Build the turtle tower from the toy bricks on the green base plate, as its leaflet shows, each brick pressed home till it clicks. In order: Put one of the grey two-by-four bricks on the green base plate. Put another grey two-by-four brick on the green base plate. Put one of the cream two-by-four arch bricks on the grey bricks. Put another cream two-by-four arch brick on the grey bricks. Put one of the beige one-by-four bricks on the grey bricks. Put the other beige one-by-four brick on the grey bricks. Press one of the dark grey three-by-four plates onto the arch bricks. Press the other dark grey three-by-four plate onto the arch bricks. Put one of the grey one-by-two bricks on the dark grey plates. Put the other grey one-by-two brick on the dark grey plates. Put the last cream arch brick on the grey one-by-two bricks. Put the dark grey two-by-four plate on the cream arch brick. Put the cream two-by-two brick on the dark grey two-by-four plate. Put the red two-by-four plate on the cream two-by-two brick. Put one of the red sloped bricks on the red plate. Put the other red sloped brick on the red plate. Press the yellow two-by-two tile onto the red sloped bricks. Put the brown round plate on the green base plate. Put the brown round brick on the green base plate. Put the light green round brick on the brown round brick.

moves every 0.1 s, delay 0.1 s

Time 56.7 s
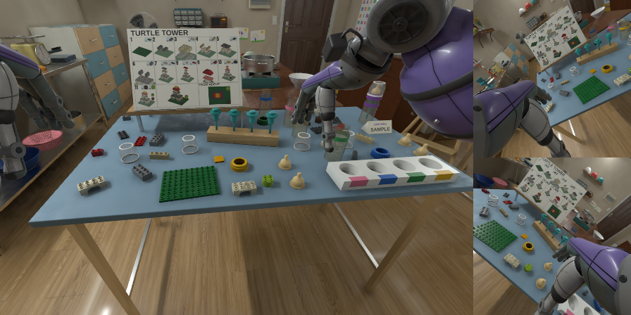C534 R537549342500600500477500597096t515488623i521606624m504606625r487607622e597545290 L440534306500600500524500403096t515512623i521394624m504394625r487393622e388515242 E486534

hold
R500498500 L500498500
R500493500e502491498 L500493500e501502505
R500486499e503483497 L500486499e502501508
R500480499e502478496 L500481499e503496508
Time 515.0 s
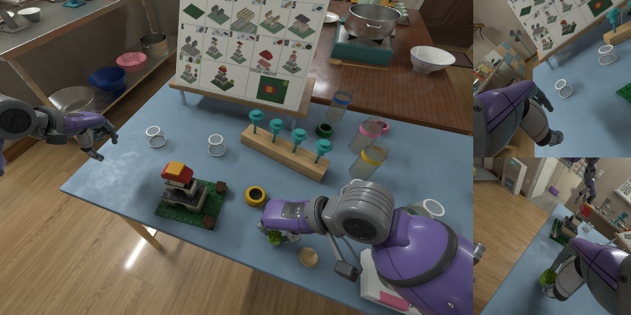C552 R522622287501600500409500541015t515526624i516566625m507543571r490540563e599589232 L416607339501600500474500404027t514482624i515424625m507457574r490459566e387567245 E500552

R500490500t501518495m500500497
Rm500500497r500500497
hold
Rm500500497r500501497
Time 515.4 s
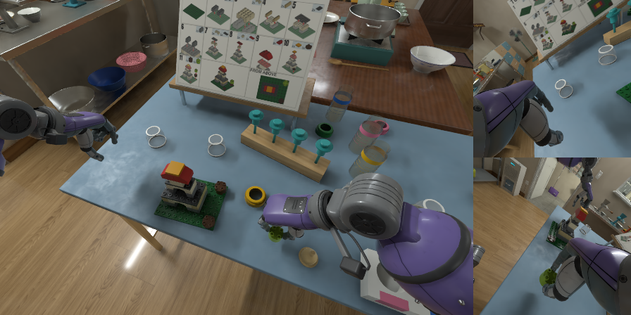C552 R523618288501600500409500541014t515526624i515566625m507544568r490541560e599589233 L416607339501600500474500404027t514482624i515424625m507457574r490459566e387567245 E500552

R499499501
R492493508500499501500m500500497r500501498
R484487516499497501500
R473483527499496500500m500501498r500501498
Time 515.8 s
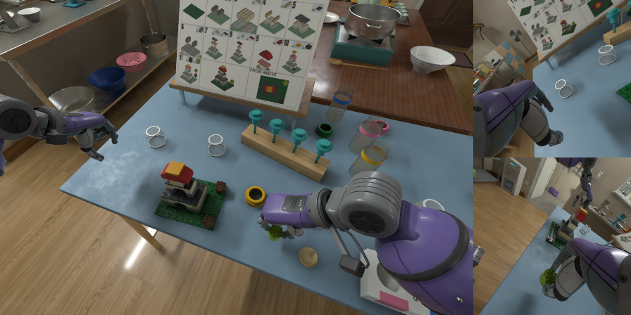C552 R520617290500600500408500540014t515526624i515566625m507544565r490542557e596590238 L416606339501600500474500404027t514482624i515424625m507457574r490459566e387567245 E500552

R466482535500495500500
R460485540500495500500
R458490541500495501500
R458494542500494501500
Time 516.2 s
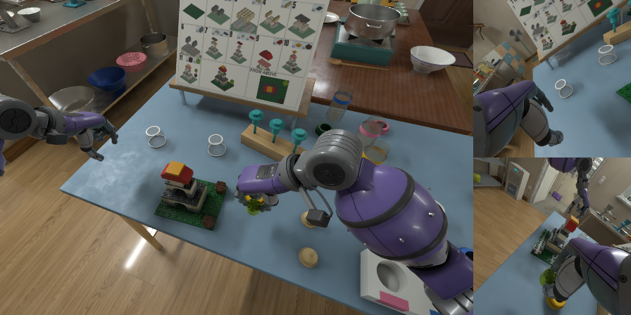C552 R506610304500600499406500533015t515526624i515566625m507545563r490542556e579592259 L416607339500600500474500404027t514482624i515424625m507457574r490459566e387567245 E500552

R460496540500494501500
R470502530501496501500
R480508520501498501500
R491512510
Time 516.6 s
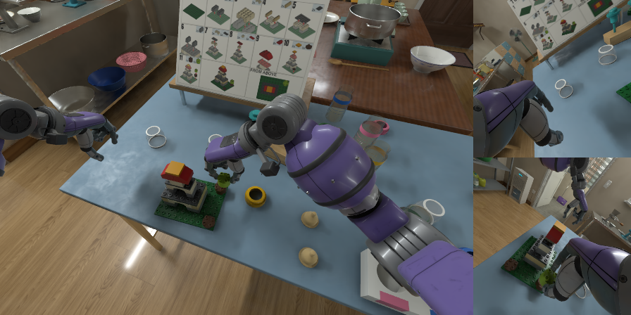C552 R491610319499600499403500526015t515526624i515566625m507545563r490542556e566589271 L416607338501600500474500404027t514482624i515424625m507457574r490459566e387567245 E500552

R497512503
R500508500501500500500
R501504500
R501501500
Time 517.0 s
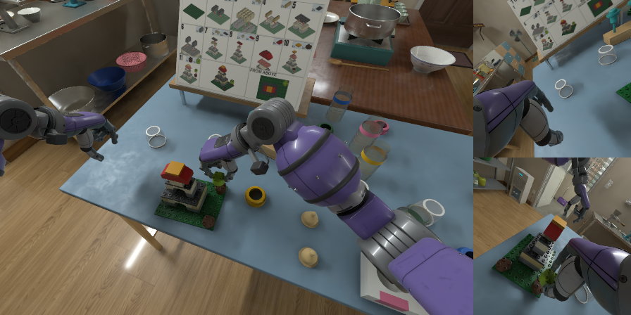C552 R489614321499600499403499526015t515526624i515566625m507545563r490542556e565589270 L416607339501600500474500404027t514482624i515424625m507457574r490459566e387567245 E500552

hold
R500500500
R500505500
R501510499500500501500
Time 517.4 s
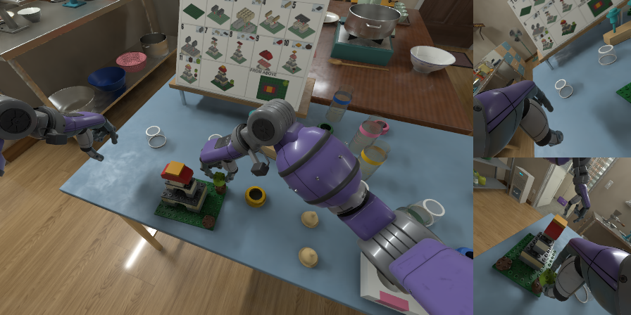C552 R490615321499600500403499526015t515526624i515566625m507545563r490542556e565590270 L416607339501600500474500404027t514482624i515424625m507457574r490459566e387567245 E500552

R501511499
R501510500
R500509500
R500507500
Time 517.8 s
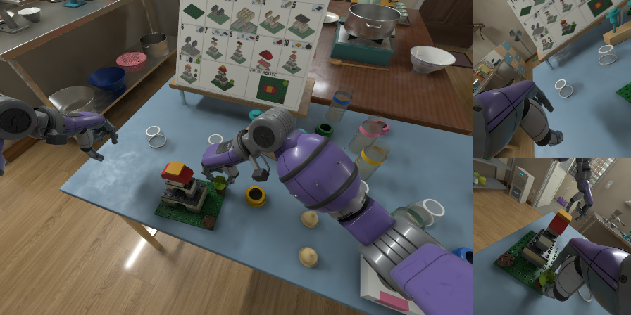C552 R490619321498600500403498526015t515526624i515566625m507545563r490542556e566591268 L416607339501600500474500404027t514482624i515424625m507457574r490459566e387567245 E500552

hold
hold
R500504499
R500507499
R501509499
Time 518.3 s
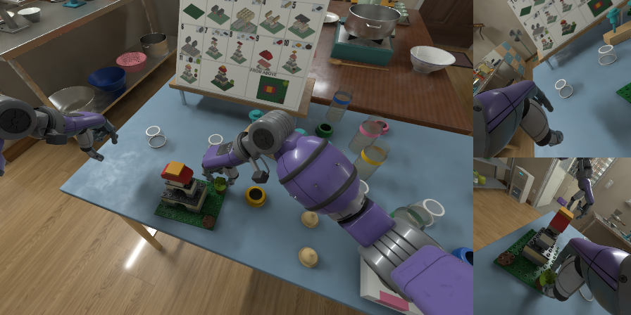C552 R490620321498600500403498526015t515525624i515566625m507545563r490542556e566591268 L416607339501600500474500404027t514482624i515424625m507457574r490459566e387567245 E500552

R501510499
R501509499
R501508499
R501504499
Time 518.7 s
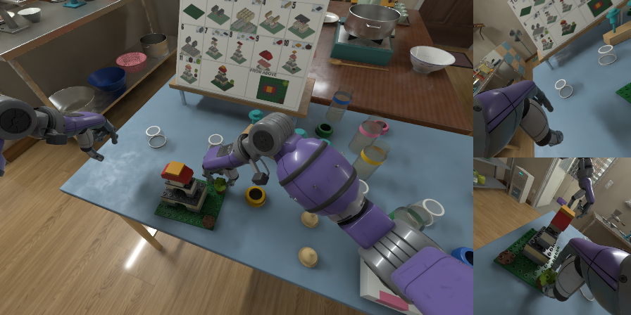C552 R490621321498600500403498526015t515526624i515566625m507545563r490542556e566592268 L416607339501600500474500404027t514482624i515424625m507457574r490459566e387567245 E500552

R500501499
R500501500
R500501500
hold
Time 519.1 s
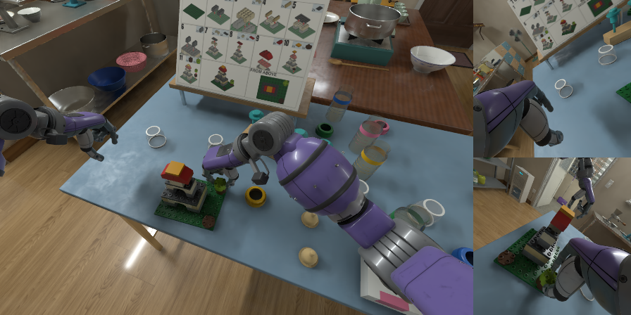C552 R490620321498600500403498526015t515526624i515566625m507545563r490542556e566591268 L416607339501600500474500404027t514482624i515424625m507457574r490459566e387567245 E500552

hold
Rt500509498i501491498
R500500499t500501500i500500501
Rt500499500i500501500
R500498500t500498500i500501500
R500490500t500498500i500501499
R502480499t500501500i500498500e499497504
R516473495t500496500i500505500m500500501r500500501
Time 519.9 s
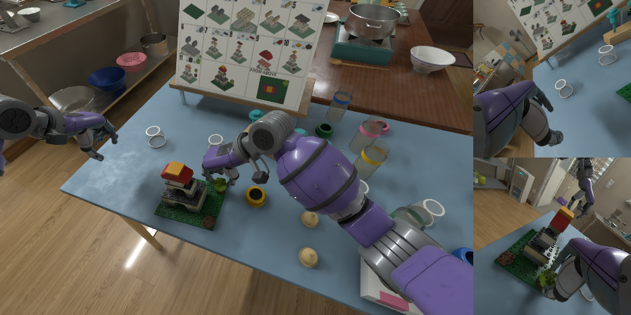C552 R490617320498600500403498526019t515523624i515569625m507545563r490542556e566591268 L416607339501600500474500404027t514482624i515424625m507457574r490459566e387567245 E500552

R531470490t500490500i500511500m500499505r500498505
R543469486t500485500i500516500m500498507r500497506
R547470484m500499507r500498506
R544474485m499500506r500500506
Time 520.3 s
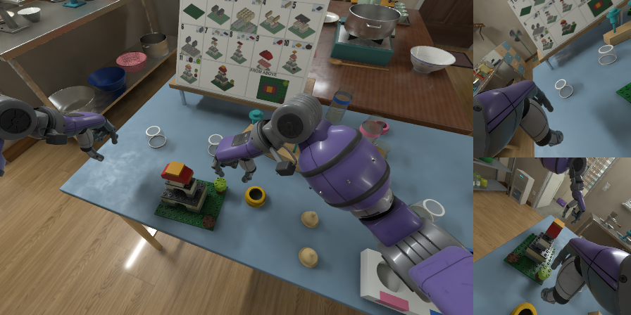C552 R503605316498600500403498526034t515513624i514581625m507543569r490540561e578588266 L416607339501600500474500404027t514482624i515424625m507457574r490459566e387567245 E500552

R540477487i500503500
R530482490
R521488493m500500501
R510494497
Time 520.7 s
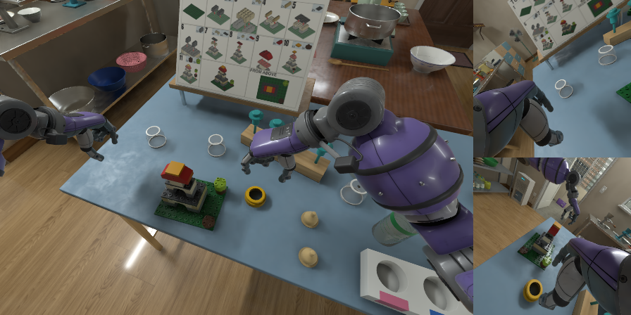C552 R518596311498600500403498526041t515508624i514585625m506543573r490540565e589584262 L416607339501600500474500404027t514482624i515424625m507457574r490459566e387567245 E500552

hold
hold
R500501500
hold
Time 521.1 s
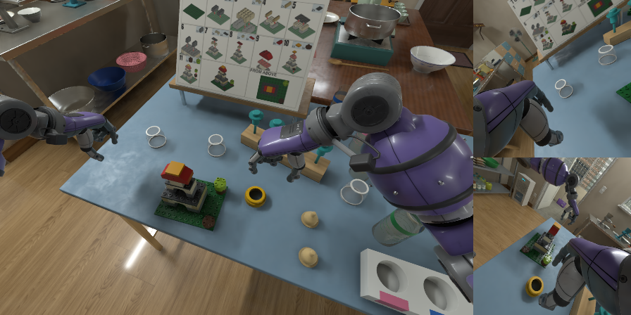C552 R520595310498600500403498526041t515508624i514585625m506543574r490541566e589584262 L416607339501600500474500404027t514482624i515424625m507457574r490459566e387567245 E500552

hold
hold
hold
hold
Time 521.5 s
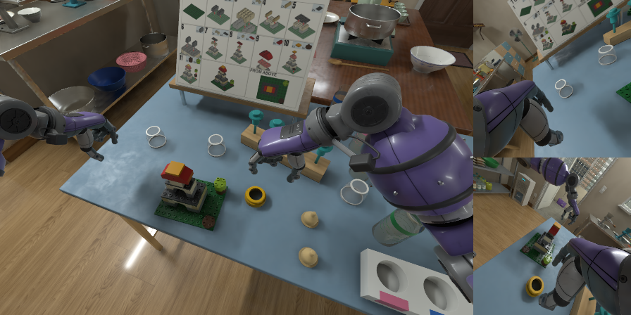C552 R520595310498600500403498526041t515508624i514585625m506543574r490541566e589584262 L416607339501600500474500404027t514482624i515424625m507457574r490459566e387567245 E500552

hold
hold
hold
hold
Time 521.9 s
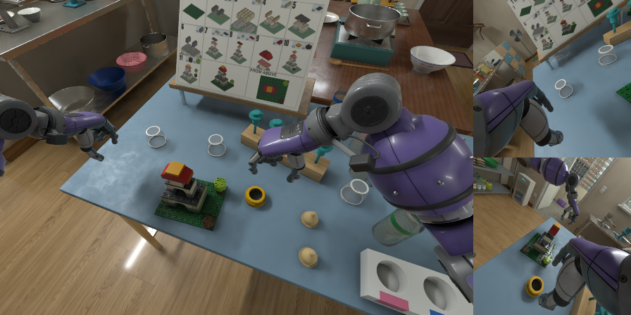C552 R520595310498600500403498526041t515508624i514585625m506543574r490541566e589584262 L416607339501600500474500404027t514482624i515424625m507457574r490459566e387567245 E500552

done
